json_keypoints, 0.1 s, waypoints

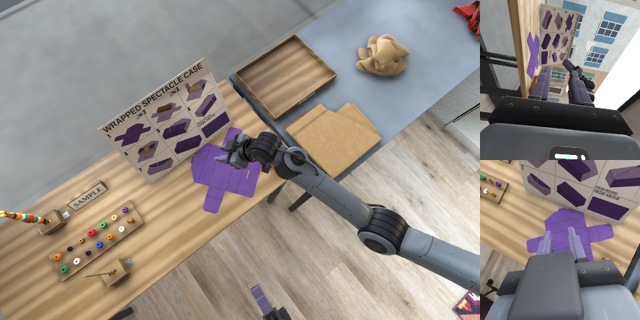R 832 -340 1023, 64 8 -77, 12 -99 0, 30. L 564 -11 966, 83 -56 0, 0 0 100, 35. Base. Camera 652 -85 1872, 13 -29 -95, -91 -42 0
{"right": {"points": [755.7, -348.9, 1115.4, 829.3, -315.0, 1023.5, 835.2, -364.5, 1023.5]}, "left": {"points": [464.7, 56.4, 966.6, 564.5, -10.5, 993.4, 564.3, -10.5, 938.8]}, "base": [0.0, 0.0, 0.000]}

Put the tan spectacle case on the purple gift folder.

{"right": {"points": [755.8, -348.9, 1076.4, 829.5, -315.0, 984.5, 835.4, -364.5, 984.5]}, "left": {"points": [465.3, 56.7, 927.7, 565.1, -10.2, 954.5, 564.8, -10.1, 899.9]}, "base": [0.0, 0.0, 0.001]}
